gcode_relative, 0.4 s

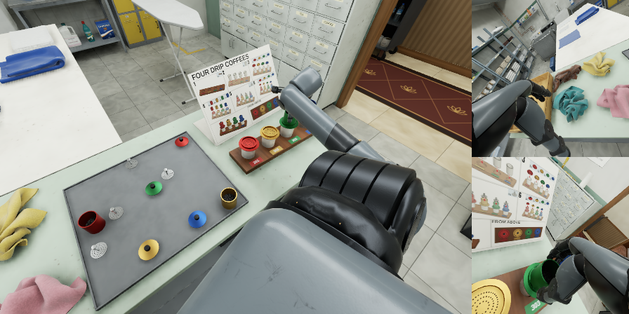R 333 -717 133, 0 1 -100, 36 -93 -1, 58, tips 16 10 124, 27 85 125, 6 85 125, -13 40 64. L 429 465 364, 0 0 -100, -98 -19 0, 96, tips 17 13 122, 29 -106 123, 6 -107 125, -18 -107 121. Base. Head -52 50. Camera 97 -60 660, 39 -50 -77, -79 -62 0

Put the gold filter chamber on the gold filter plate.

T1 G91 G1 X-0.9 Y16.7 Z38.8 A0.0 B0.0 C3.5 S65.3
T1 M100 (thumb) -0.1 -3.7 0.0
T1 M100 (index) 0.4 2.7 0.0
T1 M100 (middle) 0.0 2.4 0.0
T1 M100 (ring) 0.1 -0.4 1.3
